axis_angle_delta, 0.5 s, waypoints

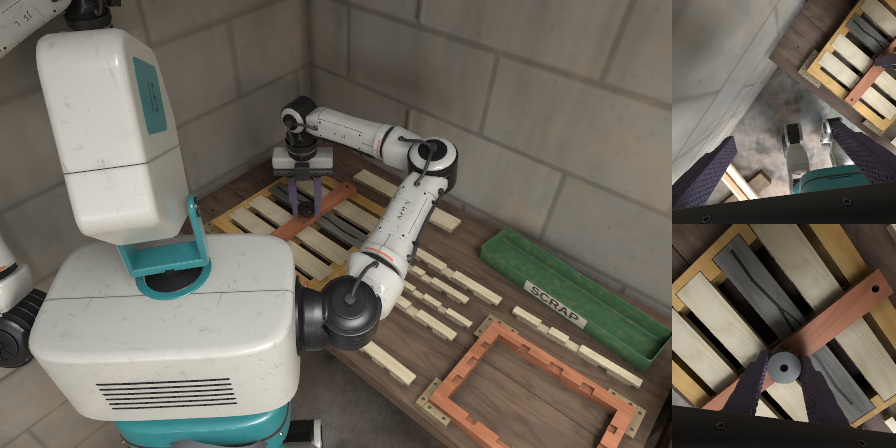R 493 -169 67, 0 0 -100, -5 -100 0, 41. L 415 149 365, 0 0 -100, 0 -100 0, 128. Base. Camera -392 -208 858, 72 -3 -69, -4 -100 -1

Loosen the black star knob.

right position: 0.0 0.0 0.0; rotation: 0.00 0.00 1.00 43.1; gripper: 5.6
left position: 0.0 -0.1 0.0
base: 0.0 0.0 0.0
